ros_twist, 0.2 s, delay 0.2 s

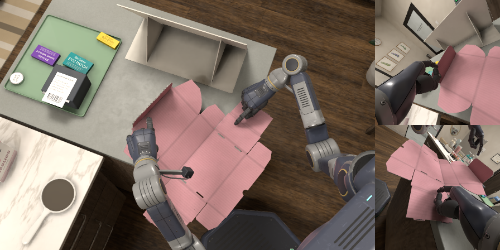R 454 -259 880, 3 20 -98, 16 97 20, 0, tips 33 78 94, 29 112 121, 6 40 64, -10 37 58, -22 37 54. L 549 105 1056, 35 -10 -93, -79 50 -35, 0, tips 33 -78 95, 29 -110 121, 5 -40 64, -10 -38 59, -22 -38 55. Base. Camera 227 223 2096, 26 -22 -94, -64 -77 0

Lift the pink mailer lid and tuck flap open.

right_twist: {linear: {x: 0.000, y: 0.000, z: 0.000}, angular: {x: 0.00, y: 0.00, z: 0.00}}
right_gripper: {position: 0.000}
right_thumb: {thumb_x: 0.000, thumb_y: 0.000, thumb_z: 0.000}
right_index: {index_x: 0.000, index_y: -0.005, index_z: -0.003}
right_middle: {middle_x: 0.000, middle_y: 0.000, middle_z: 0.000}
right_ring: {ring_x: 0.000, ring_y: 0.000, ring_z: 0.000}
right_little: {little_x: 0.000, little_y: 0.000, little_z: 0.000}
left_twist: {linear: {x: 0.140, y: 0.080, z: -0.035}, angular: {x: 0.14, y: 0.46, z: -0.45}}
left_gripper: {position: 0.000}
left_thumb: {thumb_x: 0.000, thumb_y: 0.000, thumb_z: 0.000}
left_index: {index_x: 0.000, index_y: 0.000, index_z: 0.000}
left_middle: {middle_x: 0.000, middle_y: 0.000, middle_z: 0.000}
left_ring: {ring_x: 0.000, ring_y: 0.000, ring_z: 0.000}
left_little: {little_x: 0.000, little_y: 0.000, little_z: 0.000}
cmd_vel: {linear: {x: 0.000, y: 0.000}, angular: {z: 0.00}}
